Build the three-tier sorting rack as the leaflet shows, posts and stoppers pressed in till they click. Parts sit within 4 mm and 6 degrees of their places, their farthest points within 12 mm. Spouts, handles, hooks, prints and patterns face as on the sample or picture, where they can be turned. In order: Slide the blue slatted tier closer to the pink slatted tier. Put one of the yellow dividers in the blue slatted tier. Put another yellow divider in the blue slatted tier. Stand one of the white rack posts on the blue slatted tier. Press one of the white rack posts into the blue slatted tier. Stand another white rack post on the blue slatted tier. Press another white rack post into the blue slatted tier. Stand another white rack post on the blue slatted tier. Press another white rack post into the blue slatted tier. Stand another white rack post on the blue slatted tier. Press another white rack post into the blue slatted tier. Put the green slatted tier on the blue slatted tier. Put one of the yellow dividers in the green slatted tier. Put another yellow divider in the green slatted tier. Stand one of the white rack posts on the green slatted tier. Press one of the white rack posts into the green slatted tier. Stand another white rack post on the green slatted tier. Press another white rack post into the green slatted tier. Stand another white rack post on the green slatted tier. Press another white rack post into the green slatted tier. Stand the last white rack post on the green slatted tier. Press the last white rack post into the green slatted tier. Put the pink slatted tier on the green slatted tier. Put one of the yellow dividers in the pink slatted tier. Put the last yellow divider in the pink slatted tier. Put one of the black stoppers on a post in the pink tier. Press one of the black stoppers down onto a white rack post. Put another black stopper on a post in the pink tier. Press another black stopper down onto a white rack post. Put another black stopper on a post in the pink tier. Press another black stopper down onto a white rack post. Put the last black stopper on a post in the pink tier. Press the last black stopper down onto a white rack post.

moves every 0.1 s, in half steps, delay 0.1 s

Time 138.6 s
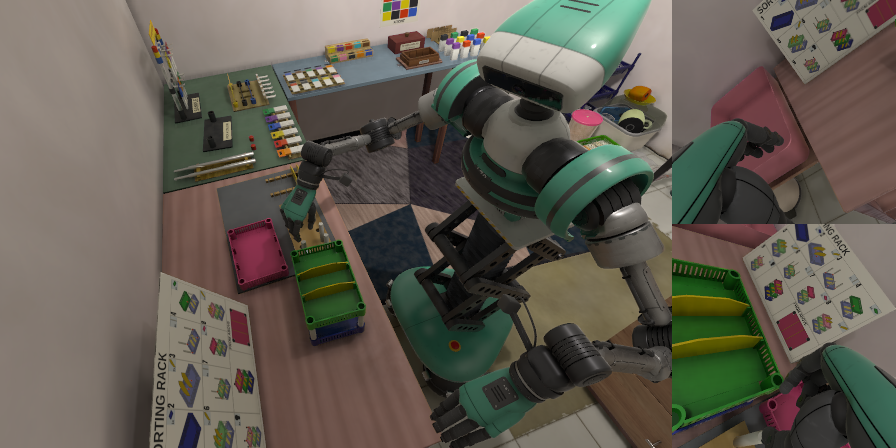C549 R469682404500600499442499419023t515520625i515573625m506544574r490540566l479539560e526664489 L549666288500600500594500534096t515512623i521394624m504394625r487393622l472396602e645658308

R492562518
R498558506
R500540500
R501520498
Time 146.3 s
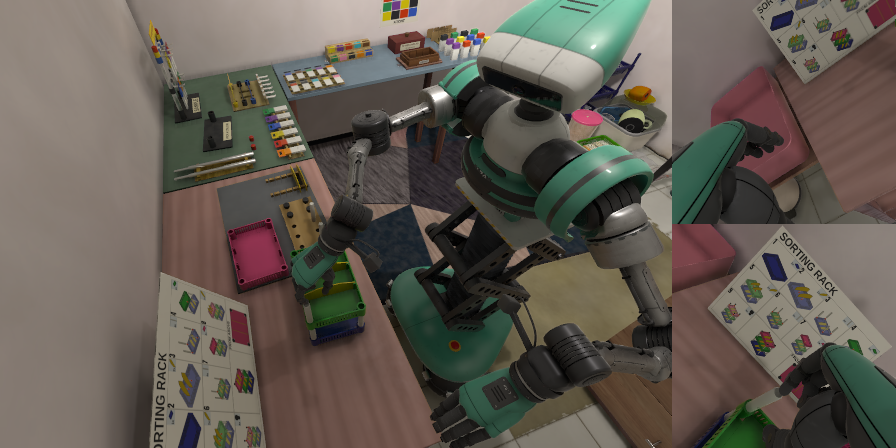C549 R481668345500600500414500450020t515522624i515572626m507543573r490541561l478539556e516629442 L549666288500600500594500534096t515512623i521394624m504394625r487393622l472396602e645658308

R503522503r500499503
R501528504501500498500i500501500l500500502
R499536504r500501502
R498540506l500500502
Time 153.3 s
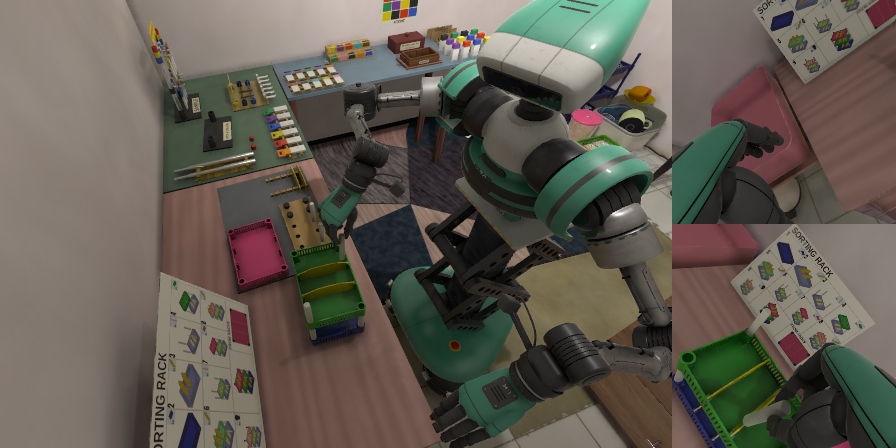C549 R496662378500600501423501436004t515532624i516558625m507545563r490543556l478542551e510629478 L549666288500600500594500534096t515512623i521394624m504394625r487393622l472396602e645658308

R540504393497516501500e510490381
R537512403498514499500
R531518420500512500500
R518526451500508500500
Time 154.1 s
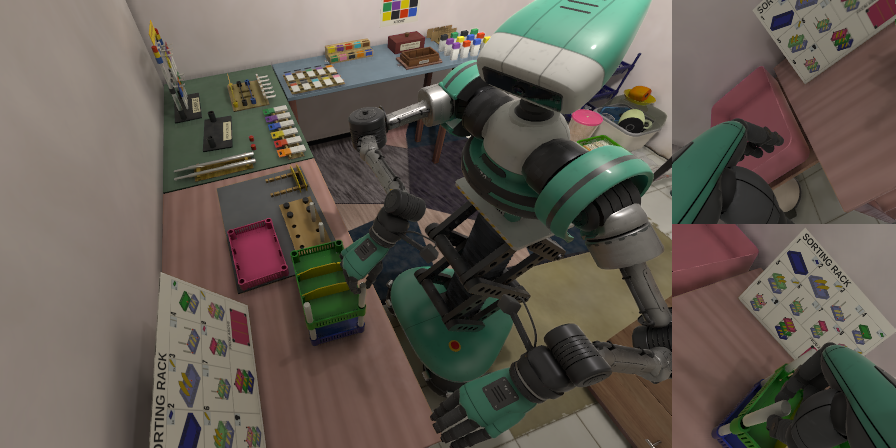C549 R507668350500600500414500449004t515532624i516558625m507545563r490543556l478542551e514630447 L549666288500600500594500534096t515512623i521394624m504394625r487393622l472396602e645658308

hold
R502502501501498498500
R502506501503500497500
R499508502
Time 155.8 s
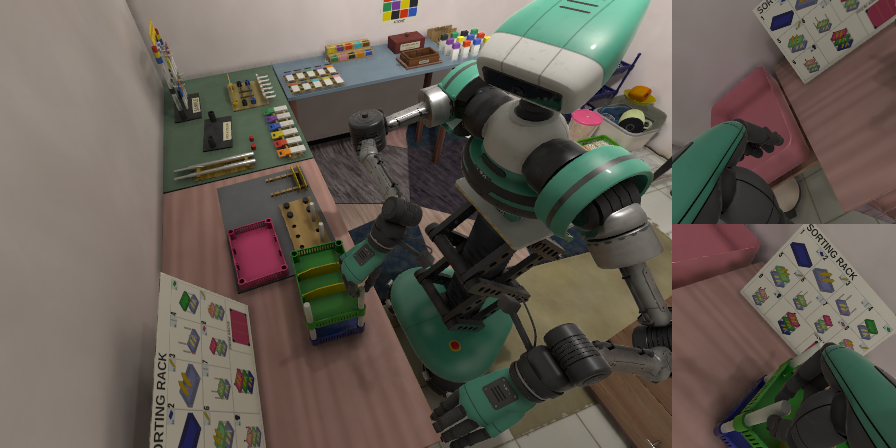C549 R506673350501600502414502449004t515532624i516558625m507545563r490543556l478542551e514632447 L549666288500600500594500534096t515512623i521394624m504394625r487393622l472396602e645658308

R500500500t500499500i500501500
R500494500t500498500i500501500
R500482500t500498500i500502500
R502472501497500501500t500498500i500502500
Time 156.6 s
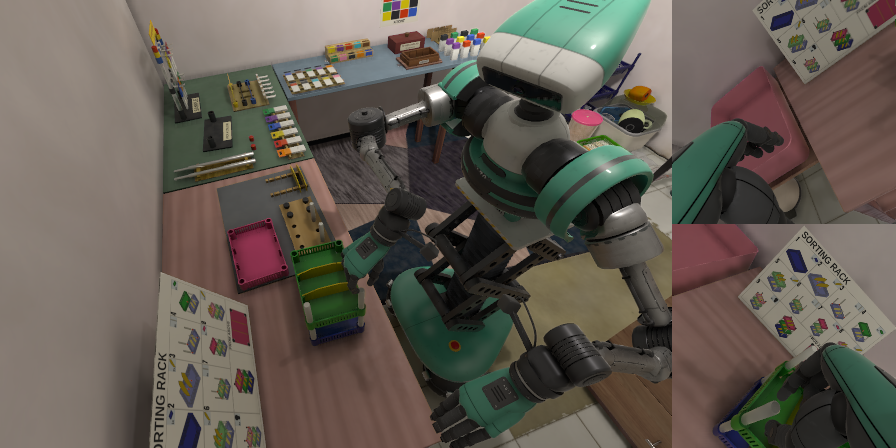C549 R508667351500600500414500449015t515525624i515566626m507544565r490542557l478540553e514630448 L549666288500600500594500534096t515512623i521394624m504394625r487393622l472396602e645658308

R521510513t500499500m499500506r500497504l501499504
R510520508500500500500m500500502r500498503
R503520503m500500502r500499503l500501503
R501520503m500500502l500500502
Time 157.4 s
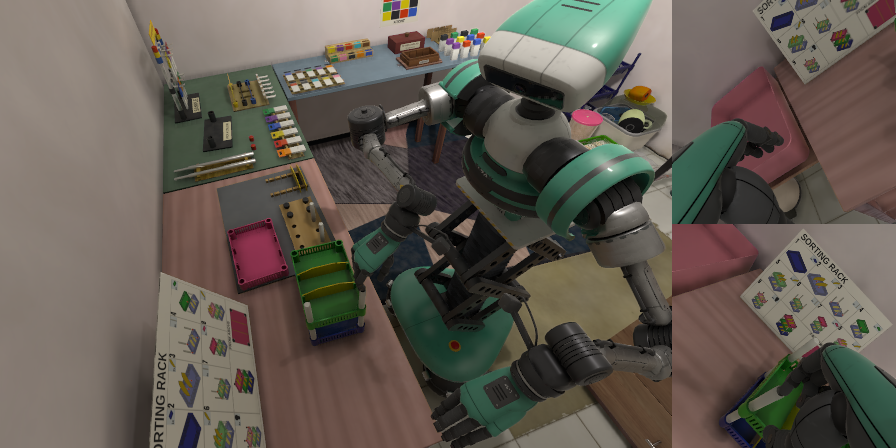C549 R512669354498600498414497449020t515522624i515571625m506543574r490539565l478539559e513631450 L550666288500600500594500534096t515512623i521394624m504394625r487393622l472396602e645658308

R501540503
hold
Ri500502502
R501538504
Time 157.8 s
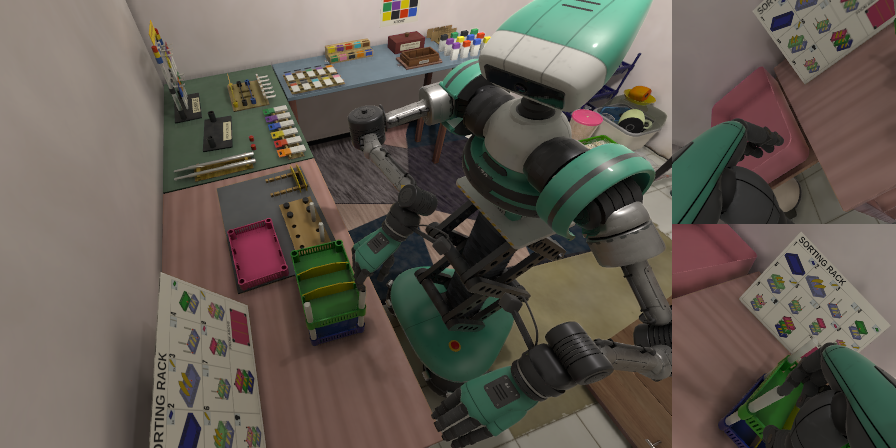C549 R513669354497600497414495450020t515522624i515571624m506543574r490540566l478539559e513631450 L550666288500600500594500534096t515512623i521394624m504394625r487393622l472396602e645658308

Rt500498500i500504502
R499530502i501504502
R498520499
R497510497
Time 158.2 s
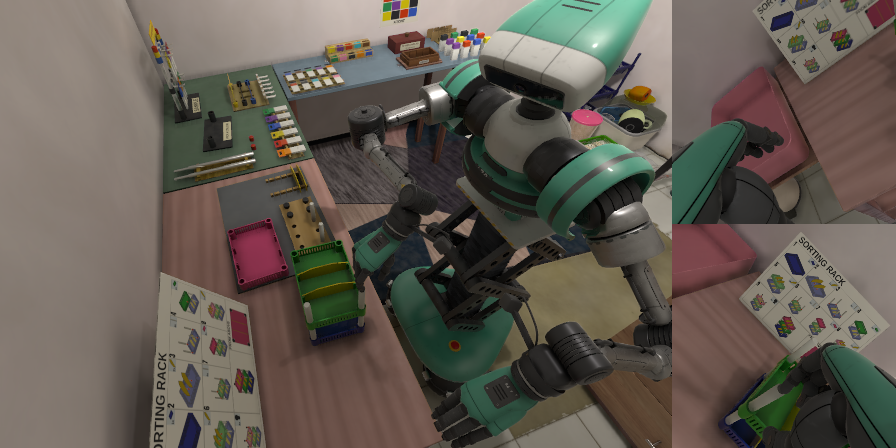C549 R513669354497600497414496449023t515520624i515574625m506543574r490540566l478539559e513631450 L550666288500600500594500534096t515512623i521394624m504394625r487393622l472396602e645658308

R497500497
R498488499
R496480505503498497500
R486476529501496498500i499500499
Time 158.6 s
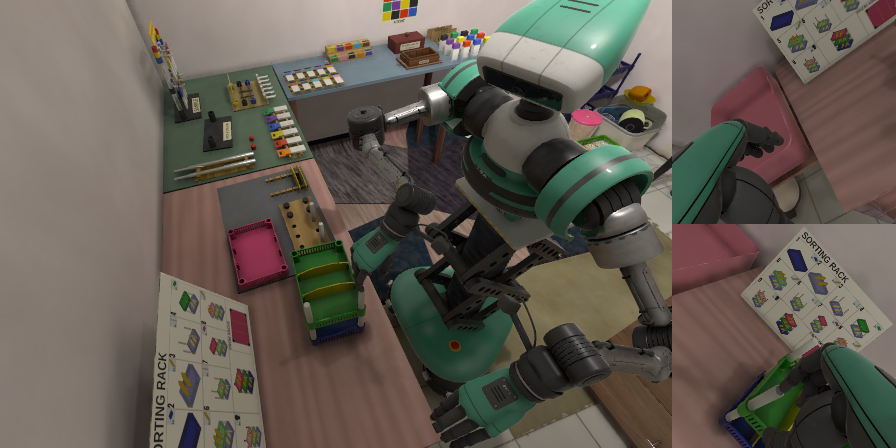C549 R512667354499600500414499449024t515520624i516576627m506543574r490540566l478539559e513631449 L549666287500600500594500534096t515512623i521394624m504394625r487393622l472396602e645658308

R475482557501494498500i499498499e483490562
R462498582500490500500e482498591
R455514595500488500500e487508607
R454524599500488500500e495516614
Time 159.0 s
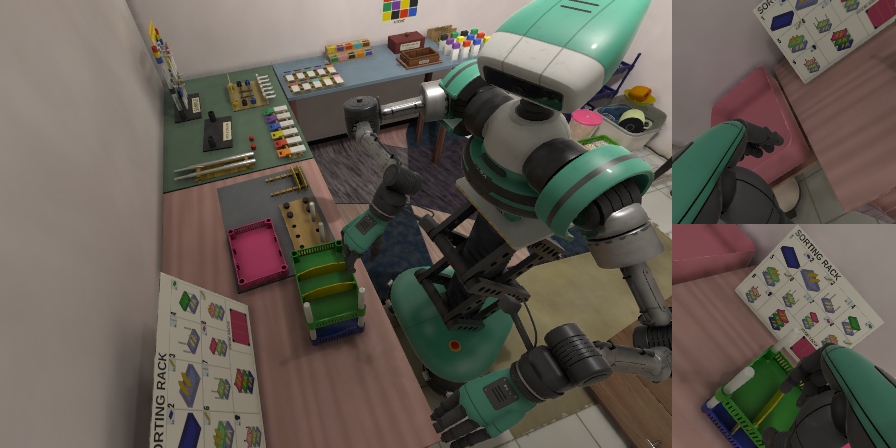C549 R506665366500600500417500445024t515520624i515574626m506543574r490540566l478539559e511629461 L549666288500600500594500534096t515512623i521394624m504394625r487393622l472396602e645658308

R455528597501490498500e506514614
R455530597501490498500
R455530597502488501500
R457532597502488501500
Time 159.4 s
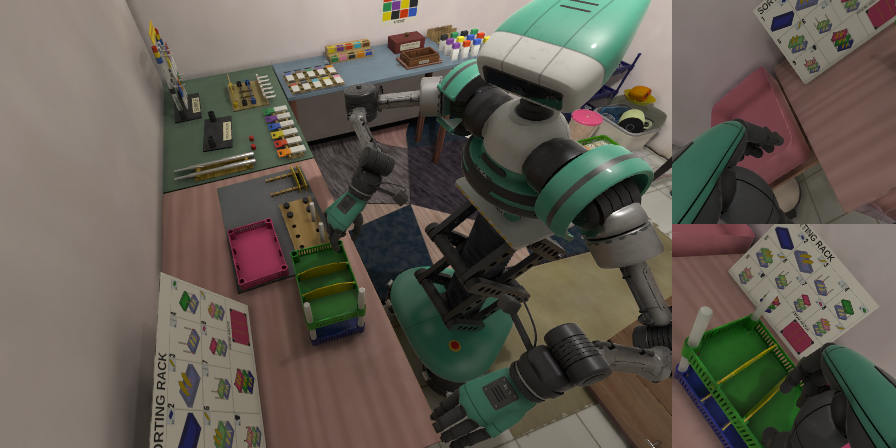C549 R497671386500600500421500438024t515520624i515574626m506543574r490540566l478539559e512632484 L549666288500600500594500534096t515512623i521394624m504394625r487393622l472396602e645658308

R455532595500488500500
R455532597500490500500
R455534595500490500500
R457542591500490500500e545492574
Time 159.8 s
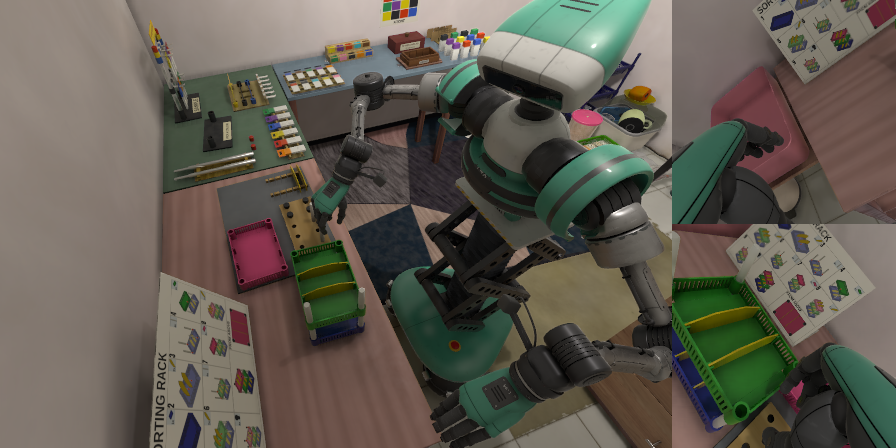C549 R488678406500600500427500432024t515520624i515574626m506543574r490540566l478539559e519634505 L549666288500600500594500534096t515512623i521394624m504394625r487393622l472396602e645658308

R461552586501490498500e542492563
R465558573500492500500
R473560556500494500500
R484550535
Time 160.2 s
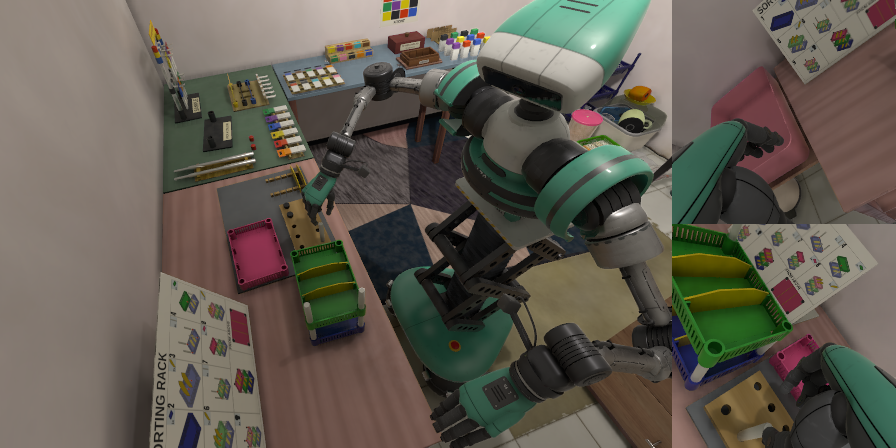C549 R480688422500600500431500427024t515520624i515574626m506543574r490540566l478539559e528633518 L549666288500600500594500534096t515512623i521394624m504394625r487393622l472396602e645658308

R495536515500498500500
R499518504
hold
hold
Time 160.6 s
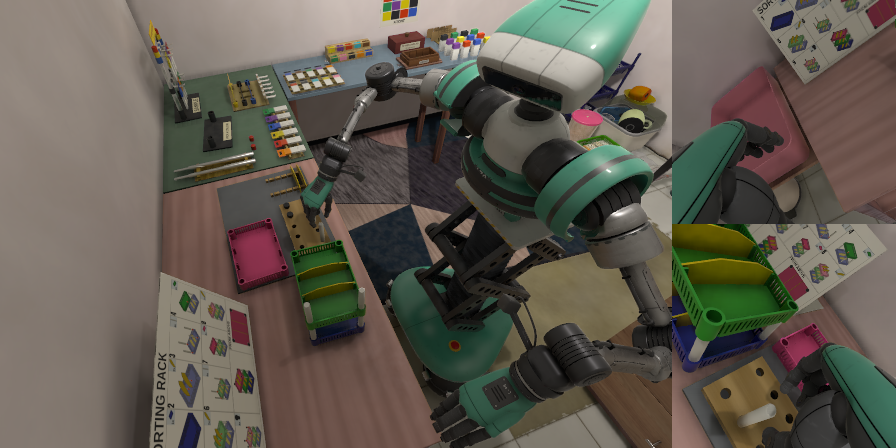C549 R479695425500600500432500426024t515520624i515574626m506543574r490540566l478539559e530634520 L549666288500600500594500534096t515512623i521394624m504394625r487393622l472396602e645658308

hold
R503508499t500505500i500494500
R503516497
R503526497i500494500
R501528498502500501500t500504500i500494500
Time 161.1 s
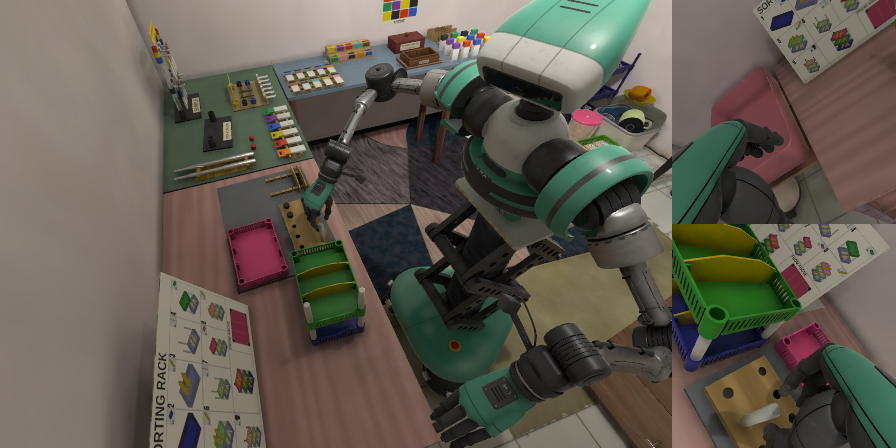C549 R479698425500600500432500426017t515524624i515569626m506543574r490540566l478539559e530635520 L549666288500600500594500534096t515512623i521394624m504394625r487393622l472396602e645658308

R500524500t500504500i500494500
R500518500t500504500i500493500
R500510500t500504500i501493500
Rt500504500i501493500
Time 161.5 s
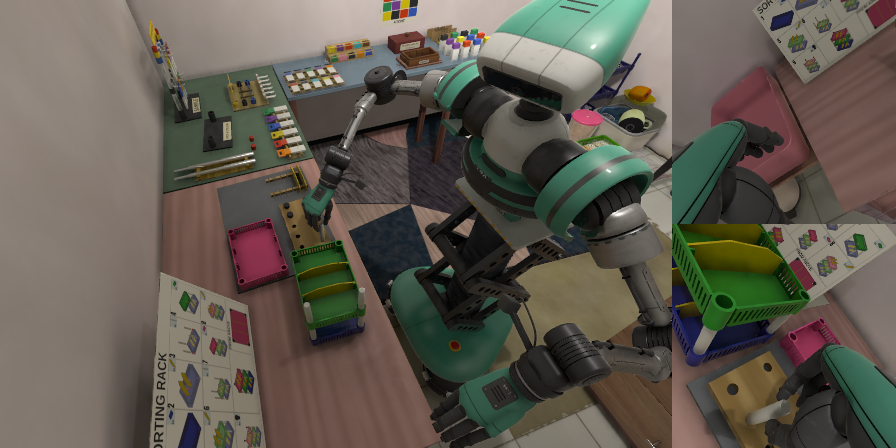C549 R479702425500600501432500426009t515528624i515562626m506543574r490540566l478539559e530637519 L549666288500600500594500534096t515512623i521394624m504394625r487393622l472396602e645658308

R500502500t500504500i501493500
Rt500501500i500496500
Rt501505499i501494498
Rt501509497i502491496m500500497r500500497l501500498
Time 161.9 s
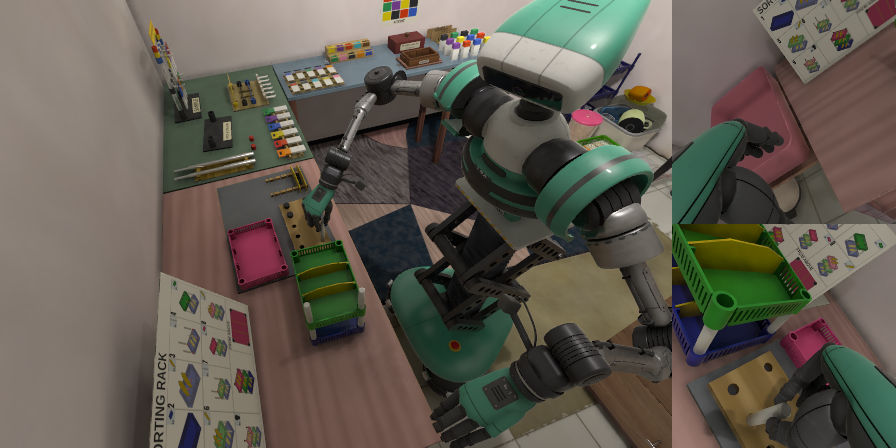C549 R479702425500600500432500426005t515530625i516557627m506543574r490540566l478539559e530637519 L549666288500600500594500534096t515512623i521394624m504394625r487393622l472396602e645658308

Rt501511497i502490496
Rt501512497i502489496m500500497r500500497l501501497
Rm500500497r500500497
Rm500500497r500500497l501500498
R502498501m500500497r500500497l500500498
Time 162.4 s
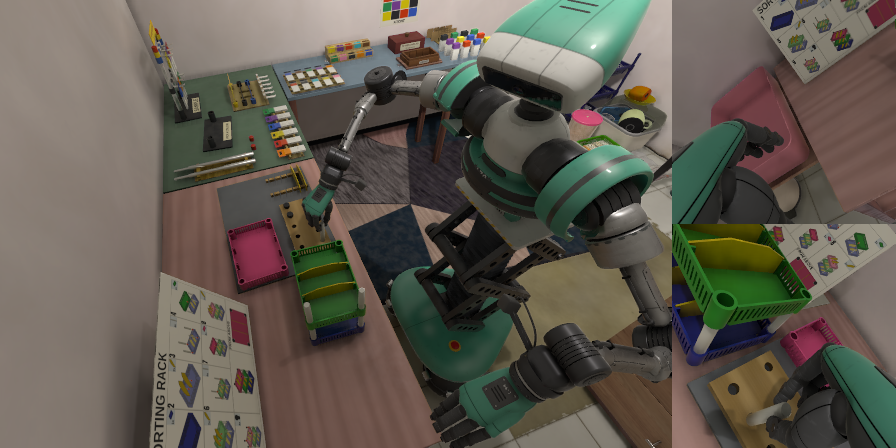C549 R479702425500600501432500426004t515531624i517556626m506543570r490540562l479540556e530637519 L549666288500600500594500534096t515512623i521394624m504394625r487393622l472396602e645658308

R502490501t501509498i501490497m500500497r500500497l500500498
R498476499t501506498i500493498m500500497l500500498
R494452492500502500500t501506499i500494499m500501498r499501499l500501499
R490434480500506500500m500501500r499502500
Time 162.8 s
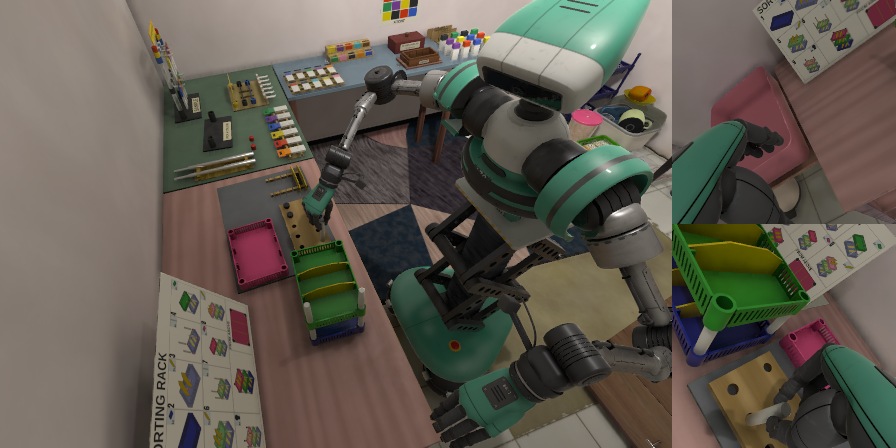C549 R479700425500600501432500426004t515531624i516557626m506544566r491540559l479540554e530636519 L549666288500600500594500534096t515512623i521394624m504394625r487393622l472396602e645658308

R484420465500508500500i501494498m500500502r500501501l500501501e475482475
R479414455500510500500l500500501e466480463
R477408450500512500500
R477410448500512500500
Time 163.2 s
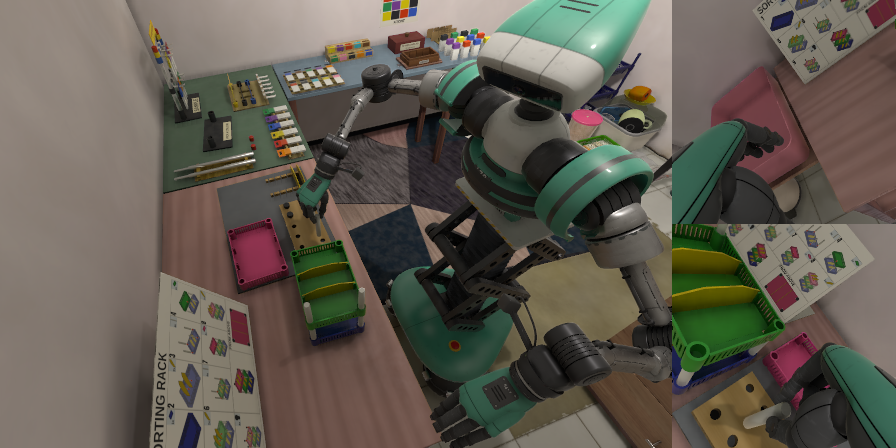C549 R476685419500600501428500430005t515531625i516557626m506544567r490541559l478541554e525633515 L549666288500600500594500534096t515512623i521394624m504394625r487393622l472396602e645658308

R474412445500514500500
R471420442500514500500
R467440430500518500500
R462464420500520500500
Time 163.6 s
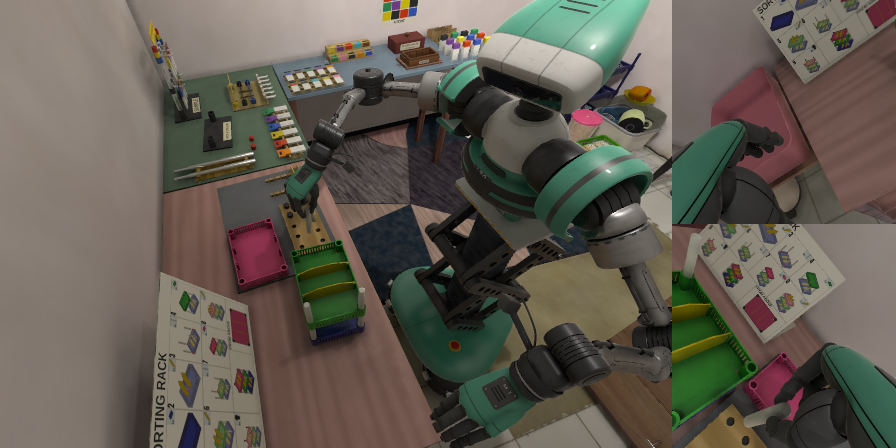C549 R471667408500600501422501437005t515531625i516557626m506544567r490541559l478541554e517629503 L549666288500600500594500534096t515512623i521394624m504394625r487393622l472396602e645658308

R464496420499518502500i501493498r500500501e471490410
R470516433499516502500t500507498i501492498
R481524462499510502500t500509497i501491497m500500499r499501499l500500499
R492526487t501510497i502490496m500500498
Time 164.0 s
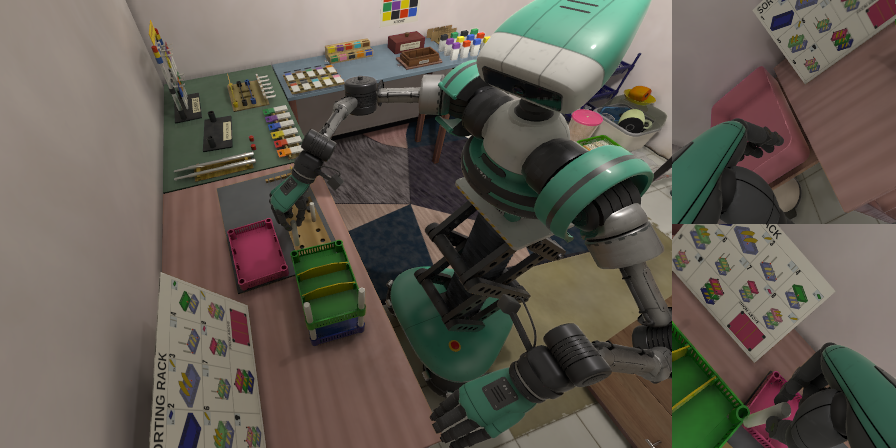C549 R463664392500600501415501448004t515531625i516557626m506544567r490541560l478540554e511627486 L549666287500600500594500534096t515512623i521394624m504394625r487393622l472396602e645658308

R498518499m500500497r500501498l500501498
Rr500501498
Rm500501498r500501498l500501498
Ri501490497
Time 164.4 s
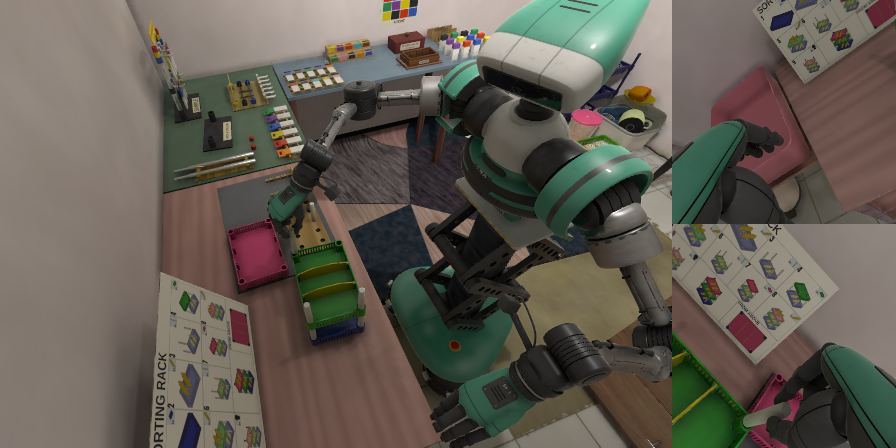C549 R462668390500600500414500449004t515531624i516556626m506544565r490542558l478541552e511629483 L549666288500600500594500534096t515512623i521394624m504394625r487393622l472396602e645658308

hold
R497506501503500499500
R495510503503500497500
R493510502
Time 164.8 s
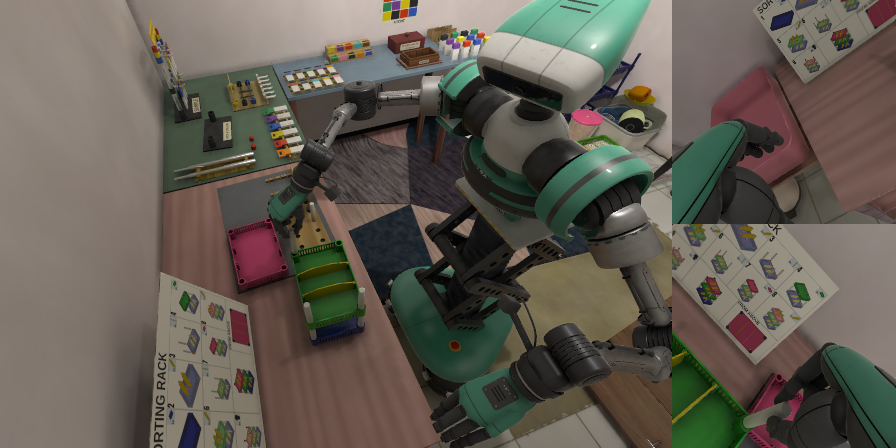C549 R462668390500600501414501449005t515531624i516557626m506545564r490543557l478542551e511629483 L549666288500600500594500534096t515512623i521394624m504394625r487393622l472396602e645658308

R496508501501500498500
R497506501
R497506501
R497506501
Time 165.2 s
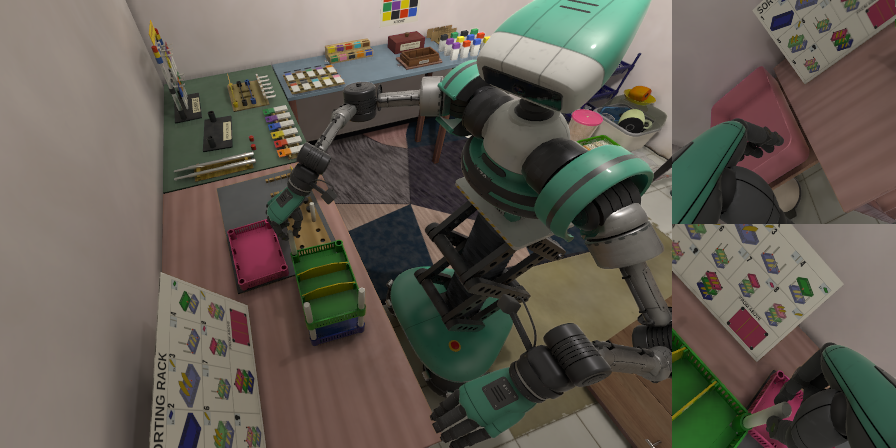C549 R461670390502600502414503449005t515531624i516557626m506545564r490543557l478542551e511630482 L549666288500600500594500534096t515512623i521394624m504394625r487393622l472396602e645658308

R497508501
R499510502
R500512500
R500508500
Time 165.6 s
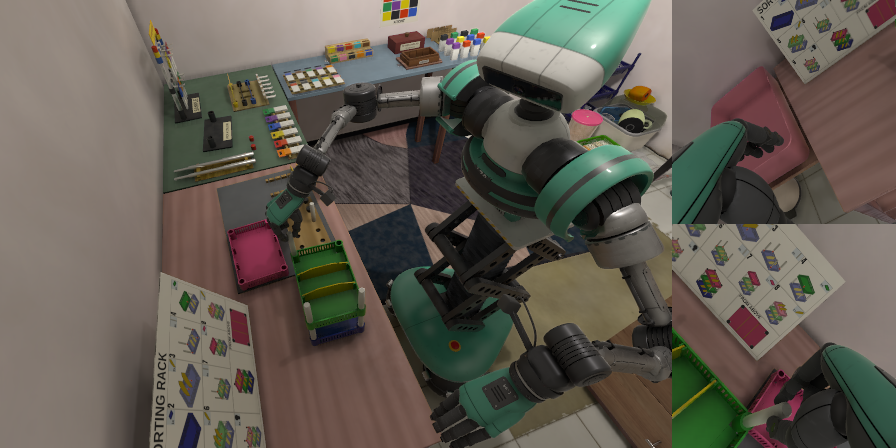C549 R461672391502600502414503449005t515531624i516557626m506545564r490543557l478542551e511630483 L549666288500600500594500534096t515512623i521394624m504394625r487393622l472396602e645658308

R500502500
hold
hold
R500500500t501505499i501495499
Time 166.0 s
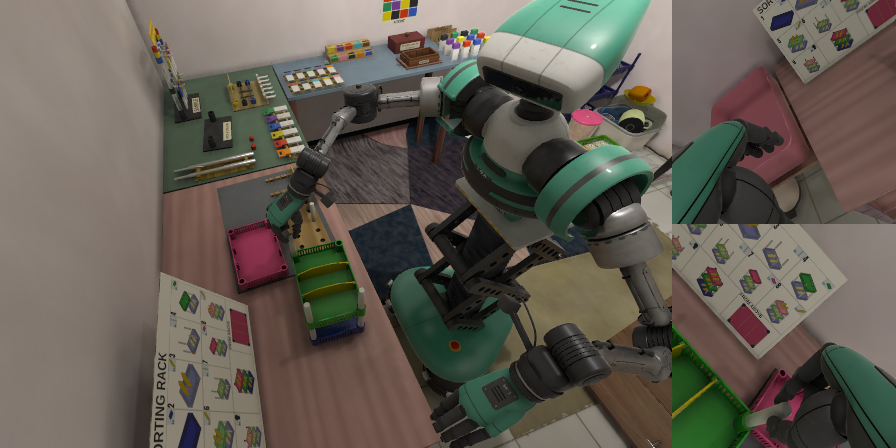C549 R461673391502600502414503449005t515531624i516557626m506545564r490543557l478542551e511631483 L549666288500600500594500534096t515512623i521394624m504394625r487393622l472396602e645658308

R500502500t501500500i500499500
R500500500t500499500i500501500
R500494500t500498500i500501500
R502482501499500502500t500498500i500502500
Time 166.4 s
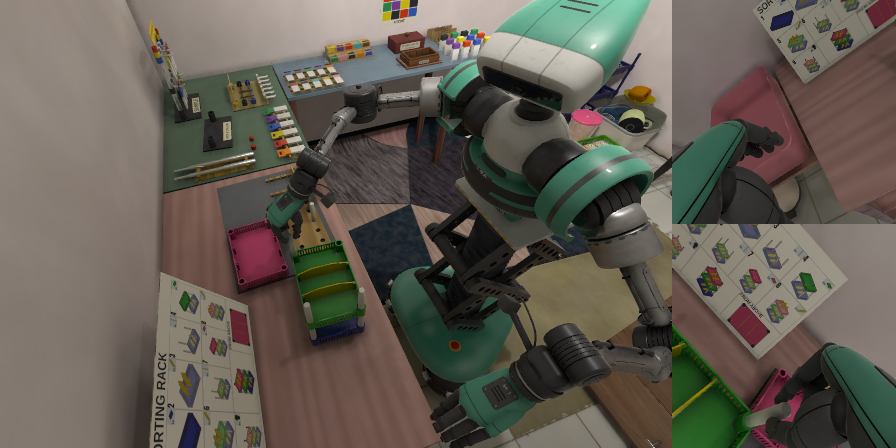C549 R461673391502600502414503449007t515530625i516558626m506545564r490543557l478542551e511631483 L549666288500600500594500534096t515512623i521394624m504394625r487393622l472396602e645658308

R504474501497500503500t500497500i500503500
R511470506t500493500i499511499m500498503r500499502l501498502
R519472513497500501500t500491500i499513499m500500504r500498506l500499502
R528484516t500494500m500500505r500499504l501498505
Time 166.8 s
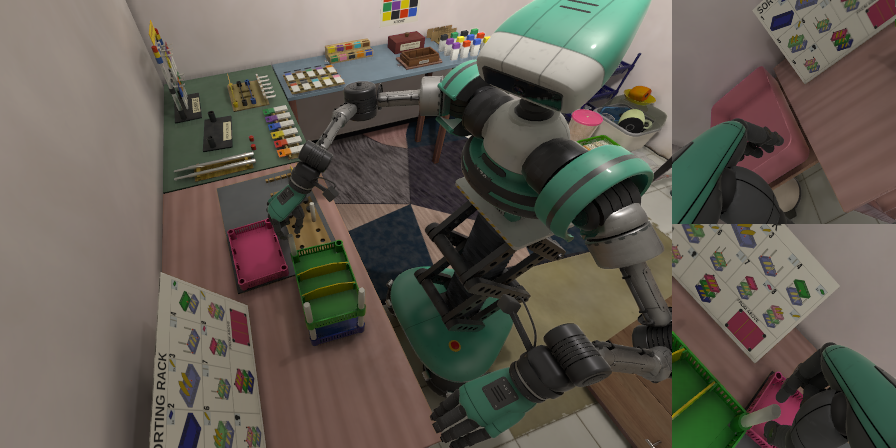C549 R462668391500600501414500449015t515524625i515565626m506544565r490542558l478541552e511630484 L549666288500600500594500534096t515512623i521394624m504394625r487393622l472396602e645658308

R532498519t500499500i500504500m500500503l500500504
R523510514m500500502r500500502l500499503
R510516508m500500502l500500502
R504520501m500499505r500500502e501500504
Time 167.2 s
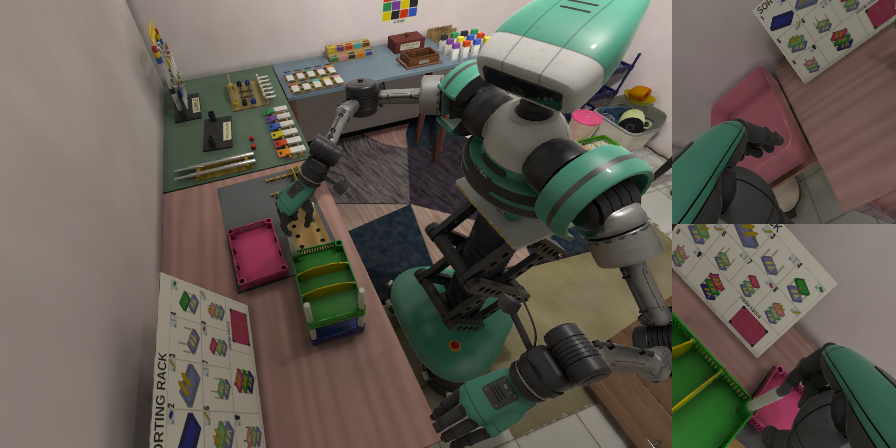C549 R467668394500600500414499449022t515521625i515572626m506544570r490541563l478539557e512630489 L549666288500600500594500534096t515512623i521394624m504394625r487393622l472396602e645658308

R504520501m500500502r500500502l501500502
R503526503m500500502r500500502
R503532505m500500502
R501536504r500499501l500500501
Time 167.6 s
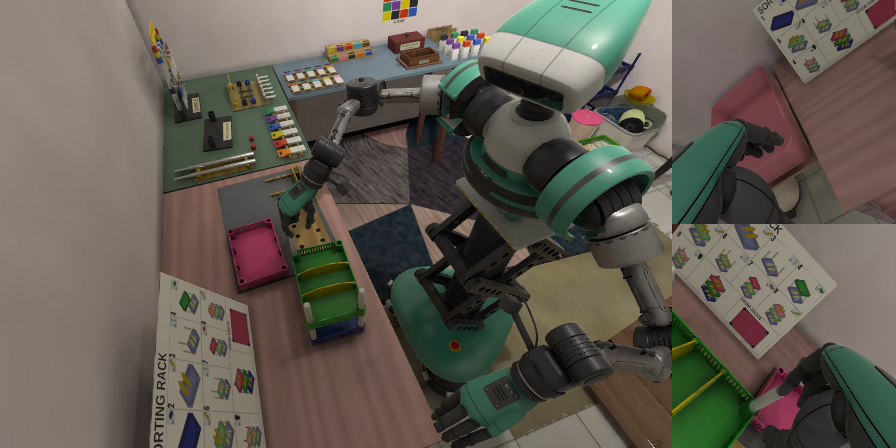C549 R468669394498600498414497449021t515522625i515572625m507544573r490541565l479539559e513630490 L550666288500600500594500534096t515512623i521394624m504394625r487393622l472396602e645658308

R503538505r500499501
R503540505
hold
hold
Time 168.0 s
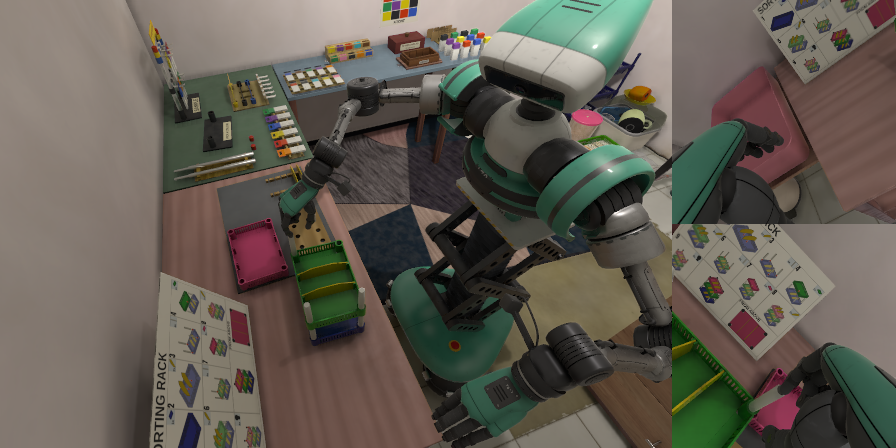C549 R468669394496600497414495449022t515522625i515573625m507543574r490540566l478539560e513630491 L550666288500600500594500534096t515512623i521394624m504394625r487393622l472396602e645658308

hold
R499530502t500498500i500501501
R499520502
R498510499
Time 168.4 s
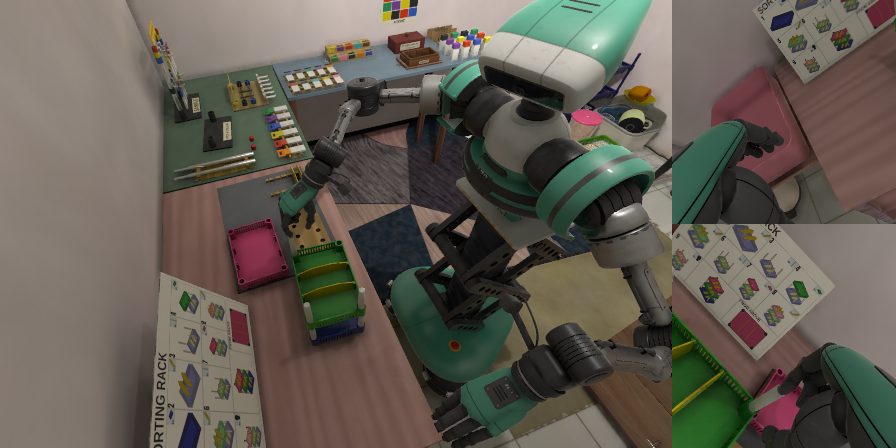C549 R468669394497600498414496449022t515521625i515573625m507543574r490540566l478539560e513630491 L550666288500600500594500534096t515512623i521394624m504394625r487393622l472396602e645658308

R498500499i500501501
R498490499
R500480506
R502478530
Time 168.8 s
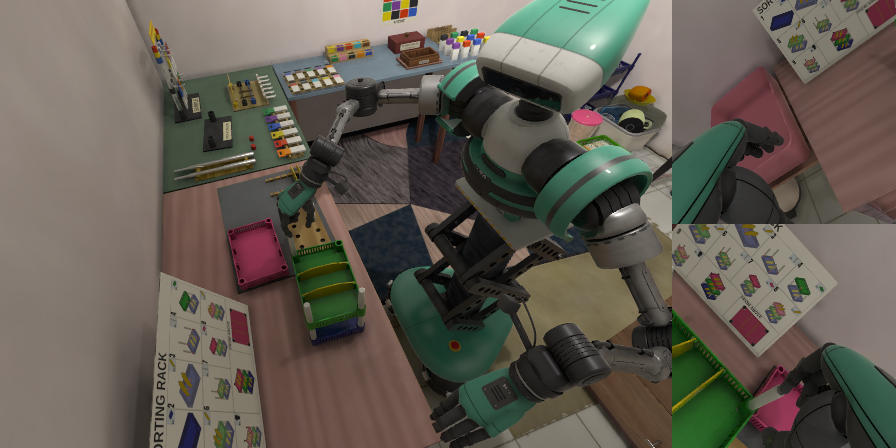C549 R467668395500600500414500449024t515520625i515574626m507543574r490540566l478539560e512630490 L549666288500600500594500534096t515512623i521394624m504394625r487393622l472396602e645658308

R505486561
R505510584500498500500i500500499
R504532594500496500500e537502584
R504548594500496500500
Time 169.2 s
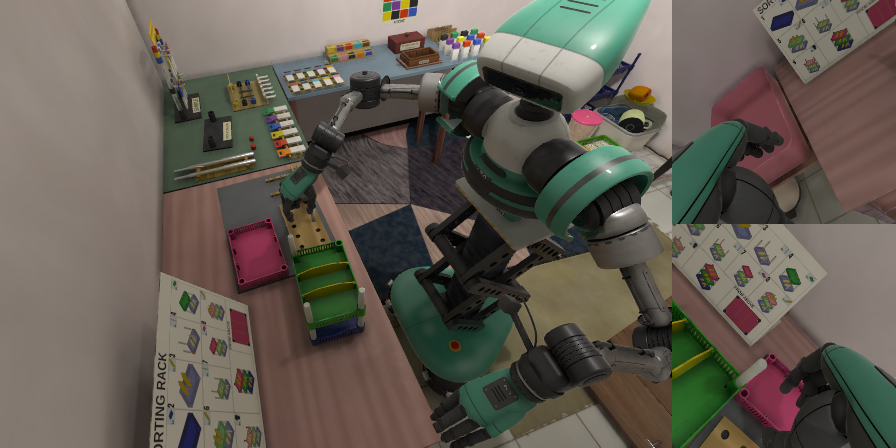C549 R468667407499600500414499449024t515520625i515574626m507543574r490540566l478539560e515629499 L549666288500600500594500534096t515512623i521394624m504394625r487393622l472396602e645658308

R507554593
R507558591501496498500
R505556590
R505556590500496500500
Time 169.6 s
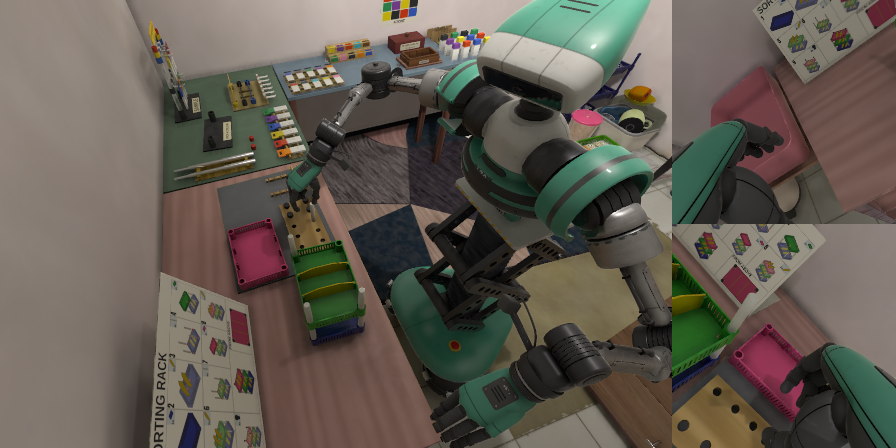C549 R469678426500600500416500446024t515520625i515574625m507543574r490540566l478539560e525630516 L549666288500600500594500534096t515512623i521394624m504394625r487393622l472396602e645658308

R505556590
R504554582500498500500
R506550565
R504542539
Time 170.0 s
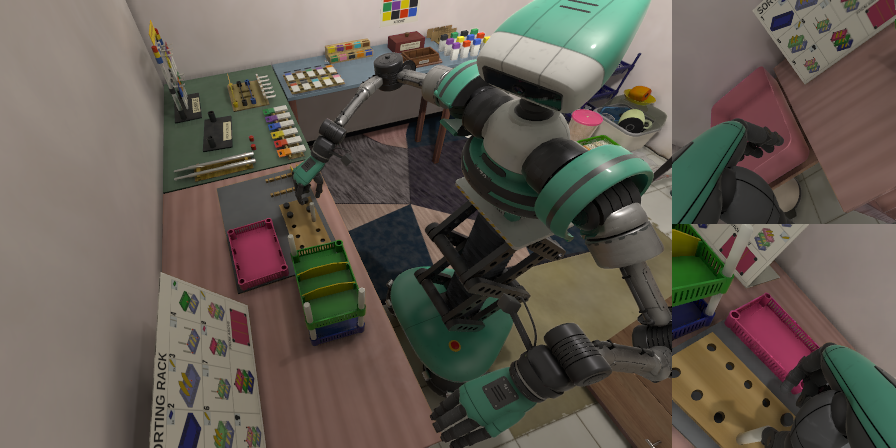C549 R471689444500600500417499445024t515520625i515574625m507543574r490540566l478539560e537630527 L549666288500600500594500534096t515512623i521394624m504394625r487393622l472396602e645658308

R501532517
R499516504
R500506500
hold
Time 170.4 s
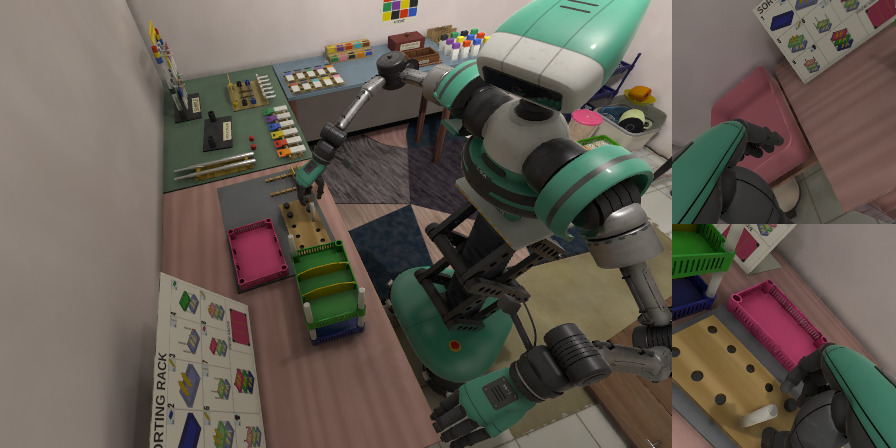C549 R471695447500600500417500445024t515520625i515574625m507543574r490540566l478539560e540630530 L549666288500600500594500534096t515512623i521394624m504394625r487393622l472396602e645658308

hold
R500508500502498501500t500504500i500498500
R498516499t500506500i500496500
R498524499i500496500
R500528500501500498500t500505500i500496500
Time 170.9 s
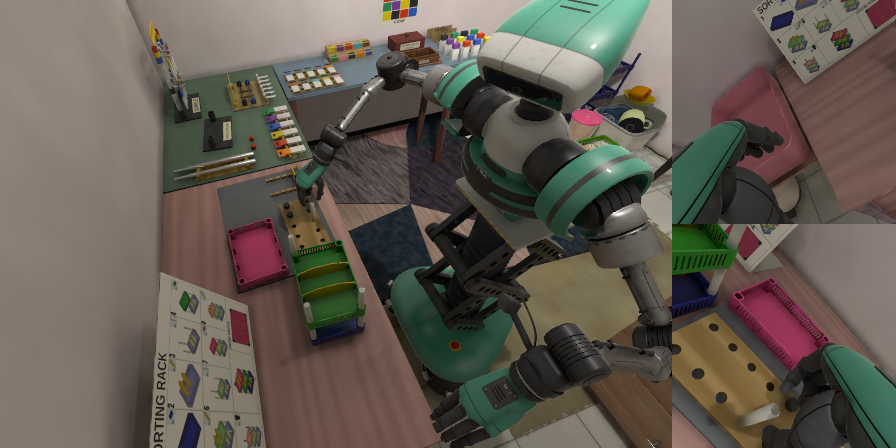C549 R471697448499600500417500444019t515524625i515572625m507543574r490540566l478539560e539631529 L549666288500600500594500534096t515512623i521394624m504394625r487393622l472396602e645658308

R502526501t500505500i500496500
R500518500t500505500i500496500
R500508500t500505500i500496500
R500504500t500505500i500496500
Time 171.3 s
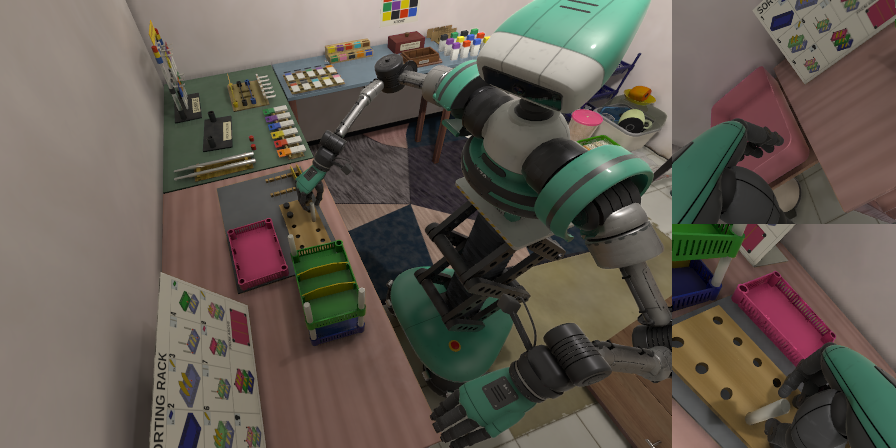C549 R471701448500600501417501444011t515529625i515568625m507543574r490540566l478539560e538632528 L549666288500600500594500534096t515512623i521394624m504394625r487393622l472396602e645658308

Rt500505500i500496500
Rt499505500i500495500
R500500500t499505500i500495500
Rt500502499i500499499
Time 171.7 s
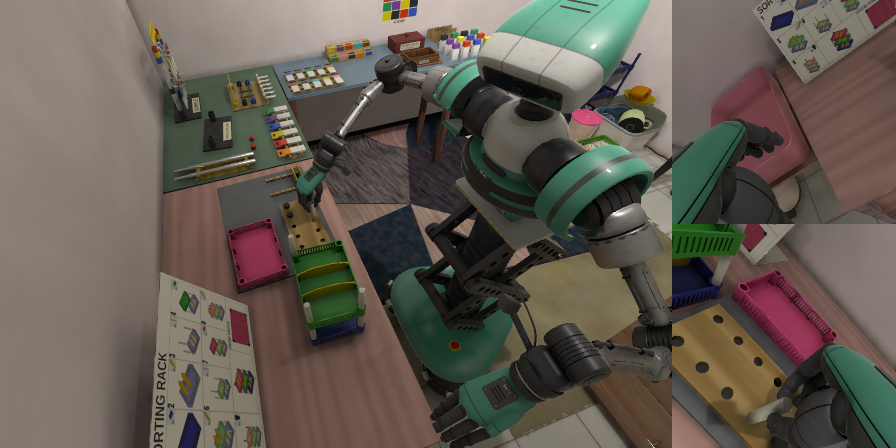C549 R471702448500600501417501444004t515535625i515563626m507543574r490540566l478539560e538632528 L549666288500600500594500534096t515512623i521394624m504394625r487393622l472396602e645658308

Rt501506498i501495498m500500499r500500499l501500499
Rt502510496i502491497m500500497r500500497l501500497
hold
Rt501509497i501490497m500500497r500500497l501500497
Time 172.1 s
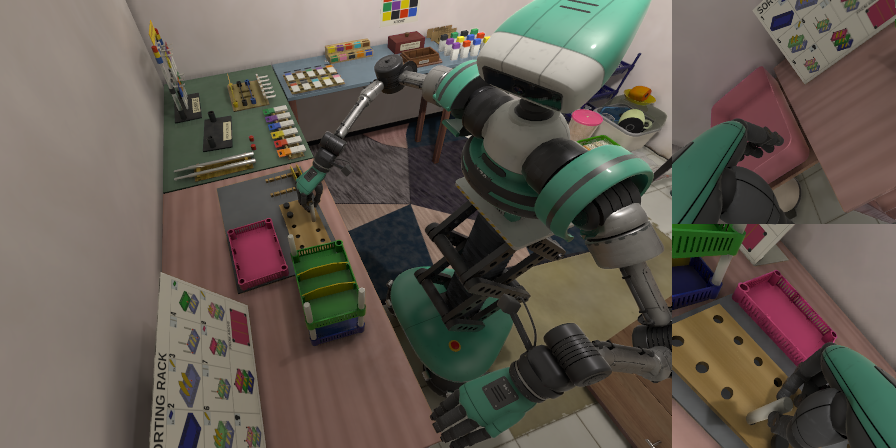C549 R471702447500600501417501444002t515536624i516562625m507544573r490540565l479539558e538632528 L549666288500600500594500534096t515512623i521394624m504394625r487393622l472396602e645658308

R500498500m500500497r500500497
R500486500m500500497l500500498
R503472497m500500497r500500497l500500498
R511450480
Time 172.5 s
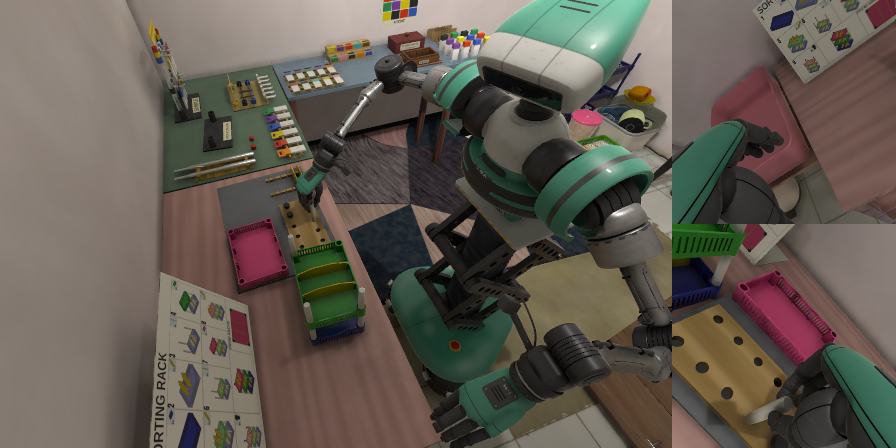C549 R471701447500600501417501444001t515537624i515562625m507544569r490540561l479539555e538632528 L549666288500600500594500534096t515512623i521394624m504394625r487393622l472396602e645658308

R520434460m500500497r500501497l500501498
R527424439500502500500e478488484
R533424427m500500497l500501498
R536424419500502500500
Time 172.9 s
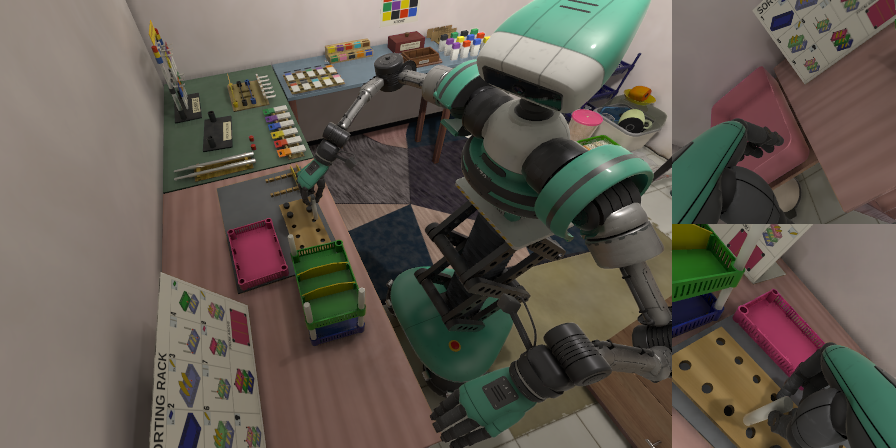C549 R474689440500600501417500445001t515537624i515562625m507544566r490541558l479540553e537630527 L549666288500600500594500534096t515512623i521394624m504394625r487393622l472396602e645658308

R538426418500504500500m500501498r500501499l500501499
R538424420
R538426418500502500500
R539434414501502498500m500500499r499501499e447488432
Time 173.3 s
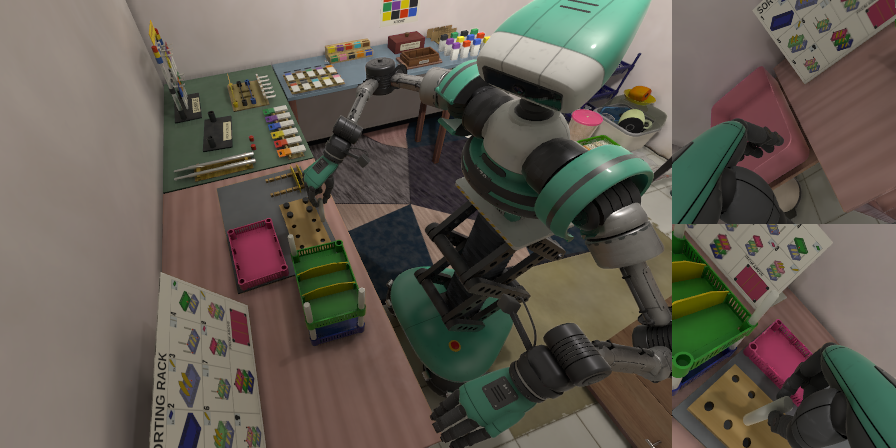C549 R483672422500600501416500447002t515537624i515562625m507545563r490542557l478541551e525629516 L549666288500600500594500534096t515512623i521394624m504394625r487393622l472396602e645658308

R543446411501504498500e446488421
R540476412500504500500e455496421
R537506422e465506427
R523522451
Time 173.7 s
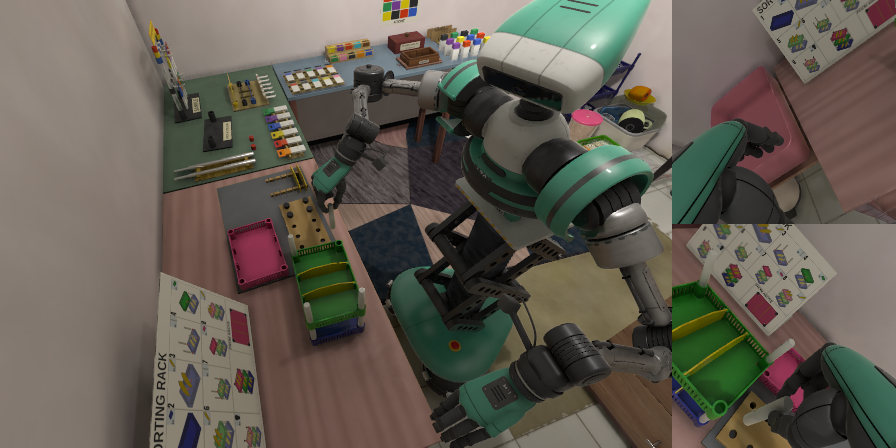C549 R490663406500600501414501448002t515537624i515562625m507545563r490542556l478542551e517628503 L549667288500600500594500534096t515512623i521394624m504394625r487393622l472396602e645658308

R511528480
R501518498
R502508501498500499500
hold
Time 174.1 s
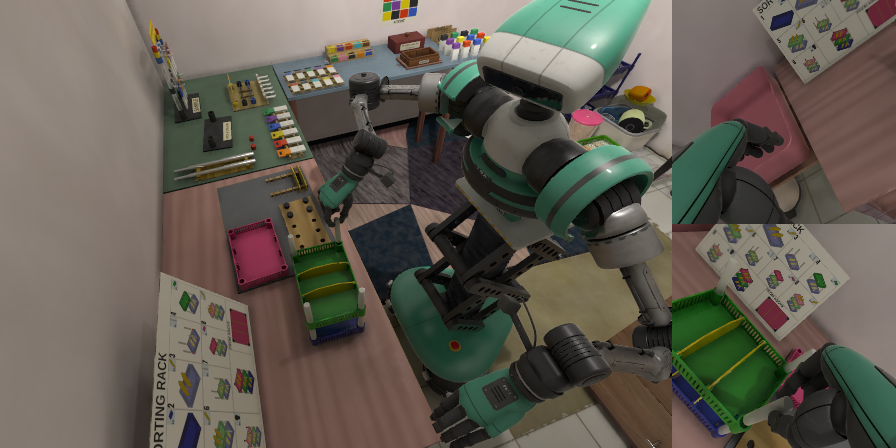C549 R493668399500600501414500449002t515537624i515562625m507545563r490542556l478542551e515630497 L549666288500600500594500534096t515512623i521394624m504394625r487393622l472396602e645658308

R500500500
hold
hold
R506504502501500504500
